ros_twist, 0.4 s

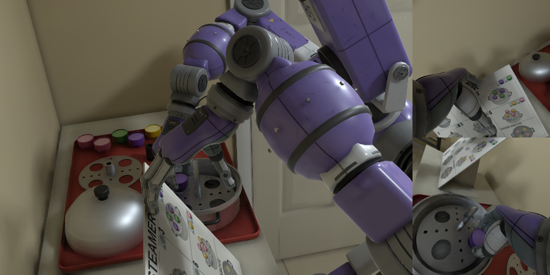R 495 -181 69, 0 0 -100, 70 71 0, 39, tips 15 19 124, 24 73 125, 6 73 125, -10 43 56. L 520 143 275, 0 0 -100, -100 0 0, 96, tips 15 12 123, 21 -106 124, 4 -106 125, -13 -107 122. Base. Camera 610 693 693, -18 -84 -51, -97 25 -7

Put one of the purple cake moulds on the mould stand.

right_twist: {linear: {x: 0.000, y: 0.000, z: -0.023}, angular: {x: 0.00, y: 0.00, z: 0.00}}
right_gripper: {position: 0.024}
right_thumb: {thumb_x: 0.000, thumb_y: 0.000, thumb_z: 0.000}
right_index: {index_x: 0.000, index_y: 0.000, index_z: 0.000}
right_middle: {middle_x: 0.000, middle_y: 0.000, middle_z: 0.000}
right_ring: {ring_x: 0.000, ring_y: 0.000, ring_z: 0.000}
left_twist: {linear: {x: 0.000, y: 0.000, z: 0.000}, angular: {x: 0.00, y: 0.00, z: 0.00}}
left_gripper: {position: 0.096}
left_thumb: {thumb_x: 0.000, thumb_y: 0.000, thumb_z: 0.000}
left_index: {index_x: 0.000, index_y: 0.000, index_z: 0.000}
left_middle: {middle_x: 0.000, middle_y: 0.000, middle_z: 0.000}
left_ring: {ring_x: 0.000, ring_y: 0.000, ring_z: 0.000}
cmd_vel: {linear: {x: 0.000, y: 0.000}, angular: {z: 0.000}}
